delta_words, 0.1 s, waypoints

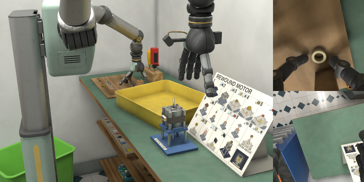R 157 299 933, 0 100 0, -21 0 98, 126, tips 0 -75 145, 23 74 147, 0 74 147, -23 74 147. L -14 697 2163, 0 100 -1, 100 0 -7, 34, tips 0 27 145, 23 -101 130, 0 -25 147, -23 -103 129. Base. Camera 1528, -1 32 95, 100 3 0

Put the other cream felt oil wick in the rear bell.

R left 1 tipaway 0 L down 5 tipaway 0 open 1t500499501i500498499m500499500r500499499 B500500500
